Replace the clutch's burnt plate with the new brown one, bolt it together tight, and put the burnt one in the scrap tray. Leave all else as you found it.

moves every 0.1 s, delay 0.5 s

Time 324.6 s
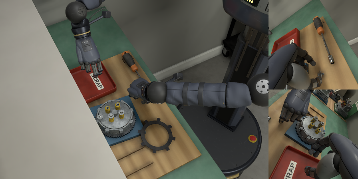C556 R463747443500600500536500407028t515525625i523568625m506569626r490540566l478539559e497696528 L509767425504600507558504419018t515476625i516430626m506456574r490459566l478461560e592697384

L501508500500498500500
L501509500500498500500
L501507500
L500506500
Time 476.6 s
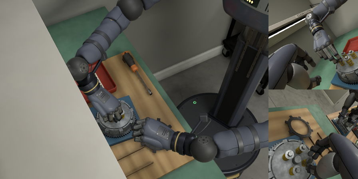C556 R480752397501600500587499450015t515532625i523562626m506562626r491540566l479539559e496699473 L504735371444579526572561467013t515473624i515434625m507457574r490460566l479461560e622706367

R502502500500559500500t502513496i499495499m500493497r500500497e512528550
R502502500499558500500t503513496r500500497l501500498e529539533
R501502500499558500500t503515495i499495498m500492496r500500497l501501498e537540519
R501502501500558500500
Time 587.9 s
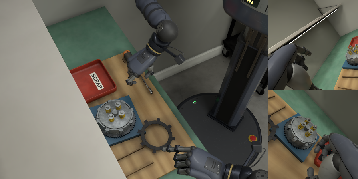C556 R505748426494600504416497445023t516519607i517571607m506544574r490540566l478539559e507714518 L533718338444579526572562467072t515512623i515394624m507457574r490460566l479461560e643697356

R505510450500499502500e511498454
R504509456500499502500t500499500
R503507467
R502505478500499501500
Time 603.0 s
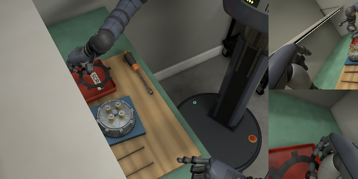C556 R447758447500600502403500526009t518529607i518563608m506544565r490541558l478541553e506715513 L541714330444579526572562467072t515512623i515394624m507457574r490460566l479461560e646693353

R500499500
hold
hold
hold
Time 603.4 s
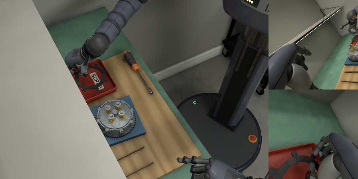C556 R443765450501600501404500530009t518529607i518563608m506544565r490541558l478541553e506715514 L541714330444579526572561467072t515512623i515394624m507457574r490460566l479461560e646693353

R500499500
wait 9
Rt501502499i501495497r500501500
hold
hold
hold
hold
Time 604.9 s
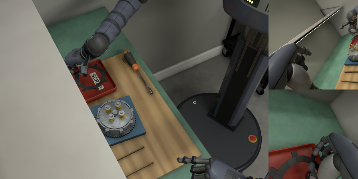C556 R443765450500600502404500530009t518529607i518563608m506544565r490541558l478541553e506715514 L541714330444579526572562467072t515512623i515394624m507457574r490460566l479461560e646693353

hold
hold
hold
hold
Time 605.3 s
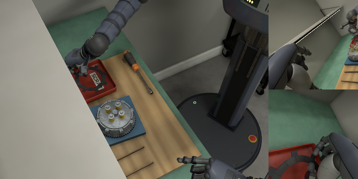C556 R443765450500600502404500530009t519529608i518562607m506544565r490542559l478541554e506715514 L541714330444579526572562467072t515512623i515394624m507457574r490460566l479461560e646693353

Ri500497499l500500499
hold
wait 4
Rt499504497
hold
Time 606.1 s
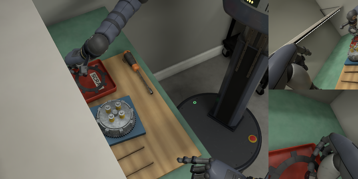C556 R443765450501600502404500530009t519529608i518562607m506544565r490542558l478541553e506715514 L541714330444579526572562467072t515512623i515394624m507457574r490460566l479461560e646693353

hold
hold
hold
hold
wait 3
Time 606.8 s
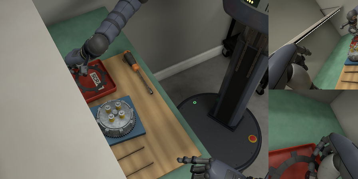C556 R443765450501600502404500529009t518529607i518563607m506544565r490542558l478541553e506715514 L541714330444579526572562467072t515512623i515394624m507457574r490460566l479461560e646693353

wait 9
Ri500497500
hold
hold
hold
hold
hold
hold
hold
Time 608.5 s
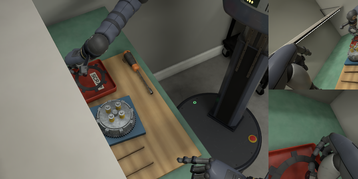C556 R443765450501600502404500529009t518529607i518563608m506544565r490542558l478541553e506715514 L541714330444579526572562467072t515512623i515394624m507457574r490460566l479461560e646693353

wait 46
Rt499503497i501496498
hold
hold
hold
hold
hold
hold
hold
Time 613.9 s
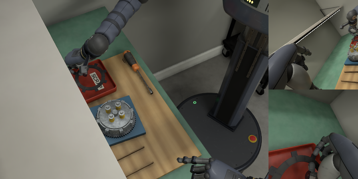C556 R443765450501600502404500530009t518530607i518564608m506544565r490542558l478541553e506715514 L541714330444579526572562467072t515512623i515394624m507457574r490460566l479461560e646693353

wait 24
R500500500499500500500
R499505502498500500500
R499510503497500500500
R499514503497499500500
R500515502
R500515501499500501500
R500514500
R501512500
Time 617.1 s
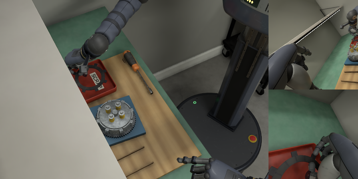C556 R443765450500600500404500529009t518530606i518564608m506544565r490542558l478541553e507715514 L541714330444579526572562467072t515512623i515394624m507457574r490460566l479461560e646693353

R500510500
R500509500
R500507500
R500504500
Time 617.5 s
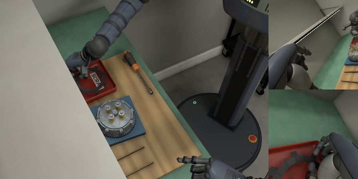C556 R442772451500600497404501529009t518530606i518564608m506544565r490542558l478541553e508716515 L541714330444579526572562467072t515512623i515394624m507457574r490460566l479461560e646693353

hold
hold
hold
hold
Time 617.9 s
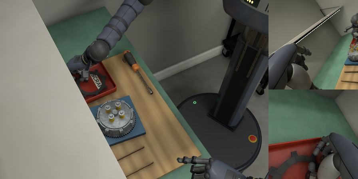C556 R443776451500600497404500529009t518530606i518564608m506544565r490542558l478541553e510718514 L541714330444579526572562467072t515512623i515394624m507457574r490460566l479461560e646693353

hold
hold
hold
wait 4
Rt499502499i500497499
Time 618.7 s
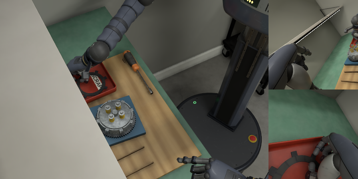C556 R442778451500600497404500529009t518530606i518564608m506544565r490542558l478541553e510718514 L541714330444579526572562467072t515512623i515394624m507457574r490460566l479461560e646693353

Rt500501500i500499500
Rt500499500i500501500
Rt500497500i500503500
Rt500496500i500504500
Ri500504500
Rm500499503r500500502l500500502
hold
Rm500500504
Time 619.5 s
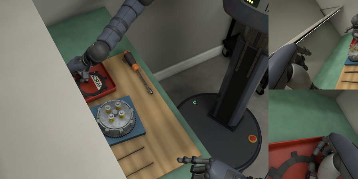C556 R443777451500600497404500529010t517529607i518564608m506544565r490542558l478541553e510718514 L541714330444579526572562467072t515512623i515394624m507457574r490460566l479461560e646693353

Rr500500502l500500501
Rr500499502
hold
Rr500499501l501499501
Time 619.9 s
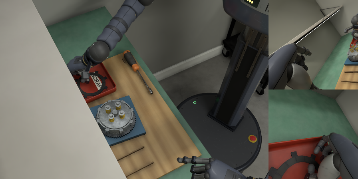C556 R443777451500600497404501529016t518525607i518569608m506544567r490542559l478541554e510718514 L541714330444579526572562467072t515512623i515394624m507457574r490460566l479461560e646693353

hold
hold
hold
hold
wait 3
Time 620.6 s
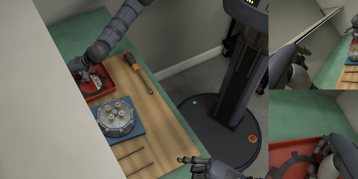C556 R443777451500600497404500529016t518525607i518569608m506544570r490541562l478540556e510718514 L541714330444579526572562467072t515512623i515394624m507457574r490460566l479461560e646693353

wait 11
R500495500
R500490500
R500483500m500500502r500500501l500500502
R501478501i499500500m500500503r500500502
R501471501m500500503r500500502
R504468501500499500500t499496500i499504500m500500502r500500502l500500502e492489510
R510469503500493500500t498488503i498512503e493487518
R516473506501486500500t497485511i498519515m500500501l501500501
R521477508501483500500t499480516i499523517r500500501
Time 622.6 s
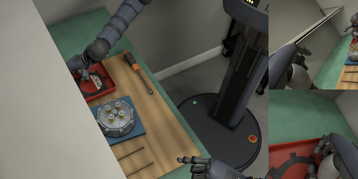C556 R443774451500600497404501529016t518525607i518569608m506544570r490541563l478540556e509717515 L541714330444579526572562467072t515512623i515394624m507457574r490460566l479461560e646693353

R523478508500482500500t500475513i500520511
R525479508500481499500t503480505i501512502
R525478508501481499500t500488499i501508498
R525479508501481500500
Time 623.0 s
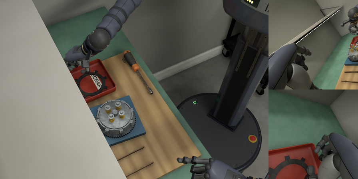C556 R445761452499600497403500525023t517521608i516573609m506544573r490541565l478539559e507713520 L541714330444579526572562467072t515512623i515394624m507457574r490460566l479461560e646693353

R525479508501482500500i500505498
R525479508501482500500
R524479508501482500500e497459525
R520483506500485500500
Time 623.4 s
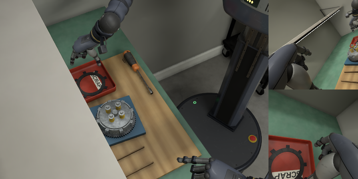C556 R454751455500600498400500499065t516492624i515601625m506544574r490541566l479540559e506705534 L541714330444579526571562467072t515512623i515394624m507457574r490460566l479461560e646693353

R515487504500489499500
R508493502500494499500
hold
hold
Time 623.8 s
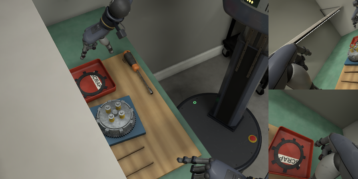C556 R465742459500600500404500472069t515488623i516601625m506544574r490541566l479540559e506692546 L541714330444579526571562467072t515512623i515394624m507457574r490460566l479461560e646693353

hold
hold
hold
R500500501
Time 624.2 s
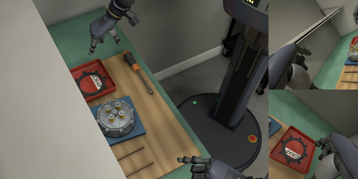C556 R472736461500600500410500456069t515488623i515601625m506544574r490541566l479540559e506682552 L541714330444579526571562467072t515512623i515394624m507457574r490460566l479461560e646693353

hold
hold
hold
hold
hold
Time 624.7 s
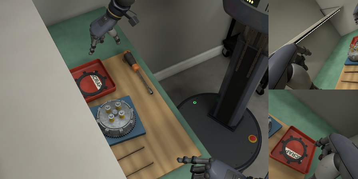C556 R471737461500600500410500456069t515488623i515601625m506544574r490541566l479540559e506682552 L541714330444579526572562467072t515512623i515394624m507457574r490460566l479461560e646693353

hold
hold
hold
hold
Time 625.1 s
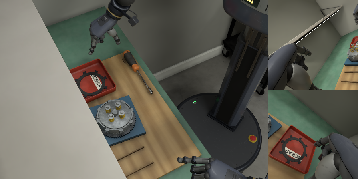C556 R471737461500600500410500456069t515488623i515601625m506544574r490541566l479540559e506682552 L541714330444579526572562467072t515512623i515394624m507457574r490460566l479461560e646693353

hold
hold
hold
hold
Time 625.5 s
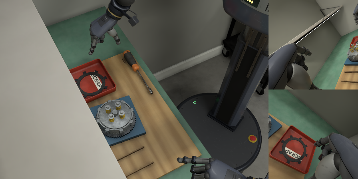C556 R471737461500600500410500456069t515488623i515601625m506544574r490541566l479540559e506682552 L541714330444579526572562467072t515512623i515394624m507457574r490460566l479461560e646693353

hold
hold
hold
hold
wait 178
done
